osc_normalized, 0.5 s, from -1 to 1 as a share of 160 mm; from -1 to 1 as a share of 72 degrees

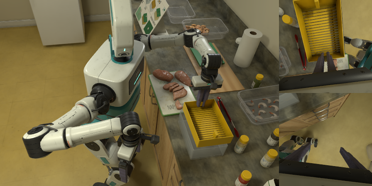R 269 -395 159, 0 0 -100, 0 -100 0, 128. L 469 19 165, 0 0 -100, -87 -49 0, 11. Base. Camera 451 -846 1048, -23 66 -71, 94 34 2

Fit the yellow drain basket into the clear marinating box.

[0.000, 0.000, 0.000, 0.000, 0.000, 0.000, -1.00, -0.034, 0.035, -0.188, 0.001, 0.000, -0.011, 1.00, 0.000, 0.000, 0.000]
